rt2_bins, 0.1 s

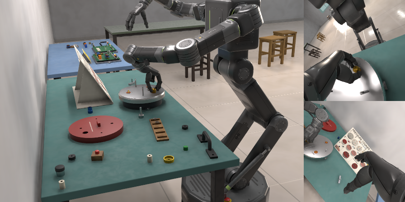R 394 -347 358, 0 0 -100, 94 34 0, 96, tips 15 -12 123, 21 106 124, 4 106 125, -13 107 122, -28 104 102. L 417 -3 85, 0 1 -100, 95 31 0, 22, tips 23 -30 124, 24 -68 125, 5 -66 124, -10 -41 58, -22 -40 52. Base. Camera 841 1575 609, -24 -91 -34, -96 27 -5

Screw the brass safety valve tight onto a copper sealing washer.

0 128 128 128 128 128 128 0 128 128 128 128 128 128 128 128 128 128 128 128 128 128 128 128 128 128 127 127 165 168 126 129 129 128 128 128 129 128 129 128 128 128 128 128 128 128 128 128
